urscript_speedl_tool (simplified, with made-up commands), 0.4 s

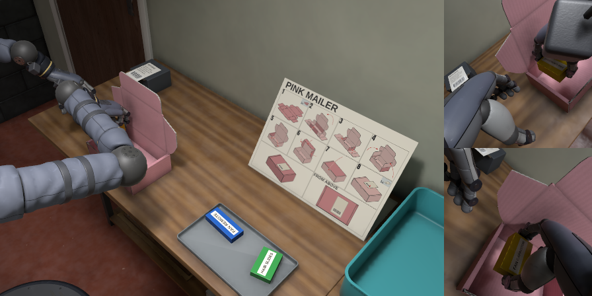R -349 860 1038, 0 100 0, 70 0 71, 65, tips 16 9 124, 23 89 125, 6 88 125, -10 43 56, -22 42 51. L -466 827 1110, 10 97 -24, -92 0 -40, 73, tips 15 -3 125, 21 -91 125, 4 -91 125, -12 -92 121, -28 -93 108. Base. Camera 1750, 0 67 74, 100 0 0

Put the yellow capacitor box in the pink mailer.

right: speedl(in_tool([-0.001, 0.002, 0.096, 0.00, 0.00, 0.00]), a=5)
right: rq_move(122)
right: set_thumb([0.000, 0.000, 0.000])
right: set_index([0.000, 0.000, 0.000])
right: set_middle([0.000, 0.000, 0.000])
right: set_ring([0.000, 0.000, 0.000])
right: set_little([0.000, 0.000, 0.000])
left: speedl(in_tool([0.000, 0.000, 0.000, 0.00, 0.00, 0.00]), a=5)
left: rq_move(60)
left: set_thumb([0.000, 0.000, 0.000])
left: set_index([0.000, 0.000, 0.000])
left: set_middle([0.000, 0.000, 0.000])
left: set_ring([0.000, 0.000, 0.000])
left: set_little([0.000, 0.000, 0.000])
set_base([0.000, 0.000, 0.000])
